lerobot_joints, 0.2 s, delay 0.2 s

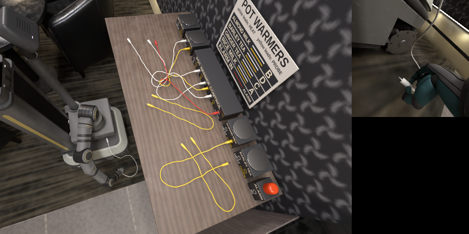R joints 111 98 27 64 -6 49 -127, 125 -333 39, -5 9 -99, 89 45 0, 1, tips 15 29 90, 15 47 92, 6 38 53. Torso joints 24. Base. Camera 288 -558 1591, 26 34 -90, 94 -31 16
{"j1.pos": 111.3, "j2.pos": 97.6, "j3.pos": 26.9, "j4.pos": 64.4, "j5.pos": -6.4, "j6.pos": 49.1, "j7.pos": -127.0, "grip.pos": 1, "thumb_x.pos": 14.7, "thumb_y.pos": 29.0, "thumb_z.pos": 89.9, "index_x.pos": 15.4, "index_y.pos": 47.4, "index_z.pos": 91.7, "middle_x.pos": 5.7, "middle_y.pos": 37.9, "middle_z.pos": 53.3, "t1.pos": 24.2, "forward.pos": 0.0, "left.pos": 0.0, "turn_left.pos": 0.0}

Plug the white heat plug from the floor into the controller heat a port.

{"j1.pos": 116.6, "j2.pos": 76.1, "j3.pos": 30.1, "j4.pos": 83.8, "j5.pos": -1.9, "j6.pos": 48.7, "j7.pos": -118.5, "grip.pos": 0, "thumb_x.pos": 17.1, "thumb_y.pos": 44.9, "thumb_z.pos": 80.9, "index_x.pos": 19.3, "index_y.pos": 31.5, "index_z.pos": 80.7, "middle_x.pos": 5.8, "middle_y.pos": 37.9, "middle_z.pos": 53.6, "t1.pos": 24.2, "forward.pos": 0.0, "left.pos": 0.0, "turn_left.pos": 0.0}
